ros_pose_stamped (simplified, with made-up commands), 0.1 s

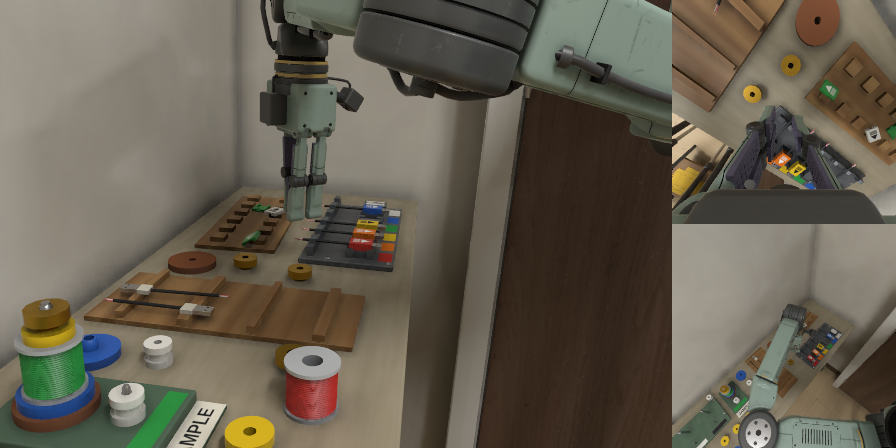R 662 -34 81, 0 0 -100, 76 -65 0, 21. Base. Camera 420 617 276, 27 -91 -30, -96 -29 4
pose: {position: {x: 0.6616, y: -0.0344, z: 0.0809}, orientation: {x: 0.909, y: 0.416, z: 0.000, w: 0.002}}
gripper: {position: 0.0213}
base: {forward: 0.0000, left: 0.0000, turn_left: 0.000}

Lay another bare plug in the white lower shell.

pose: {position: {x: 0.6751, y: 0.0326, z: 0.0799}, orientation: {x: 0.953, y: 0.302, z: -0.001, w: 0.002}}
base: {forward: 0.0001, left: 0.0001, turn_left: 0.000}
